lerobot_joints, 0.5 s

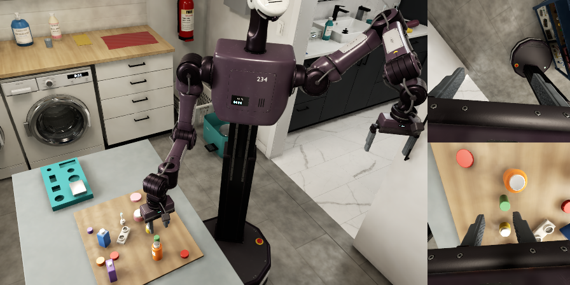R joints 1 4 2 101 17 -103 123, 449 -278 101, 0 0 -100, 62 -79 0, 45. L joints 22 135 -16 120 -77 41 109, 309 452 451, 0 0 -100, 0 -100 0, 110. Torso joints 912. Base. Camera 1217 -49 1085, -80 -5 -60, -10 99 5
{"right_j1.pos": 1.0, "right_j2.pos": 3.9, "right_j3.pos": 2.3, "right_j4.pos": 101.1, "right_j5.pos": 17.2, "right_j6.pos": -102.7, "right_j7.pos": 122.8, "right_grip.pos": 41, "left_j1.pos": 22.4, "left_j2.pos": 135.0, "left_j3.pos": -16.3, "left_j4.pos": 119.9, "left_j5.pos": -77.1, "left_j6.pos": 41.2, "left_j7.pos": 109.1, "left_grip.pos": 100, "t1.pos": 911.7, "forward.pos": 0.0, "left.pos": 0.0, "turn_left.pos": 0.0}

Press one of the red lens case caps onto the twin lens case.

{"right_j1.pos": 7.1, "right_j2.pos": 0.6, "right_j3.pos": -10.3, "right_j4.pos": 88.6, "right_j5.pos": 20.5, "right_j6.pos": -95.6, "right_j7.pos": 131.6, "right_grip.pos": 41, "left_j1.pos": 22.5, "left_j2.pos": 135.1, "left_j3.pos": -16.3, "left_j4.pos": 120.1, "left_j5.pos": -77.1, "left_j6.pos": 41.2, "left_j7.pos": 109.2, "left_grip.pos": 100, "t1.pos": 911.7, "forward.pos": -0.2, "left.pos": 0.1, "turn_left.pos": 0.0}
